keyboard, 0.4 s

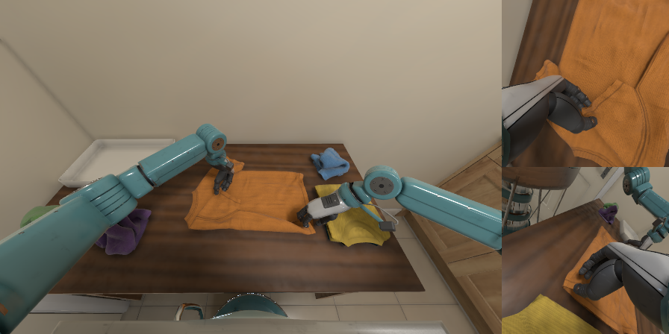R 191 502 211, -1 100 0, -100 -1 0, 21, tips 15 29 124, 21 65 126, 4 65 125. L -115 525 346, -31 82 -49, -43 -58 -69, 21, tips 15 -29 124, 21 -65 125, 4 -65 125. Base. Head 0 49. Camera 1353, 0 75 66, 100 0 0

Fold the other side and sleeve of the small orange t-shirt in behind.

R> a1 r6 w3 L> d3 f2 w3 i10 l6 x1
